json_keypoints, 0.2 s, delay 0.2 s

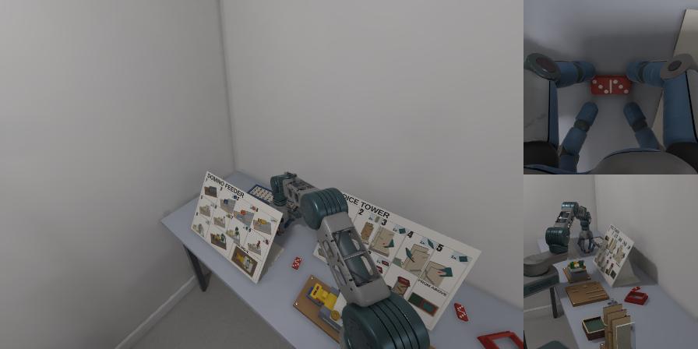R 642 292 26, 0 0 -100, -42 91 0, 54, tips 0 -37 157, 36 0 158, 0 36 157, -36 0 157. Base. Camera 24 189 777, 78 23 -58, 29 -96 0
{"arm": {"points": [641.6, 292.0, 145.8, 657.1, 258.3, 25.8, 626.0, 325.4, 25.8], "thumb": [0.0, -36.7, 157.3], "index": [36.4, 0.0, 157.6], "middle": [0.0, 36.2, 157.4], "ring": [-36.2, 0.0, 157.5]}, "base": [0.0, 0.0, 0.000]}

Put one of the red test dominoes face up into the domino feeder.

{"arm": {"points": [641.3, 292.2, 134.9, 657.0, 258.8, 14.9, 625.9, 325.5, 14.9], "thumb": [0.0, -36.9, 157.2], "index": [36.2, 0.0, 157.4], "ring": [-35.7, 0.0, 157.9]}, "base": [0.1, 0.0, 0.000]}
